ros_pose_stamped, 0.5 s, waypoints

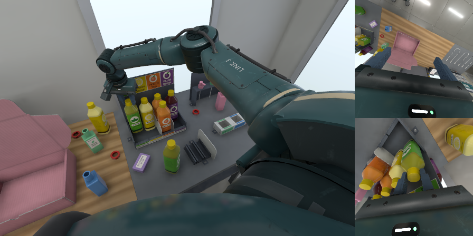R 628 -174 209, 17 -14 -98, 65 76 0, 32. L 382 337 664, 0 0 -100, 0 100 0, 110. Base. Head -36 46. Camera 95 -48 625, 56 -41 -72, -59 -81 0
right_pose: {position: {x: 0.6285, y: -0.1737, z: 0.2088}, orientation: {x: 0.341, y: 0.933, z: -0.039, w: 0.103}}
right_gripper: {position: 0.0318}
left_pose: {position: {x: 0.3823, y: 0.3370, z: 0.6639}, orientation: {x: 0.000, y: 1.000, z: 0.000, w: 0.000}}
left_gripper: {position: 0.1100}
base: {forward: 0.0000, left: 0.0000, turn_left: 0.000}
head: {pan: -0.633, tilt: 0.800}

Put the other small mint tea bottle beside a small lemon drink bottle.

right_pose: {position: {x: 0.6281, y: -0.1732, z: 0.1959}, orientation: {x: 0.341, y: 0.934, z: -0.039, w: 0.104}}
right_gripper: {position: 0.0000}
left_pose: {position: {x: 0.3816, y: 0.3373, z: 0.6640}, orientation: {x: 0.000, y: 1.000, z: 0.000, w: 0.001}}
base: {forward: -0.0001, left: 0.0000, turn_left: 0.000}
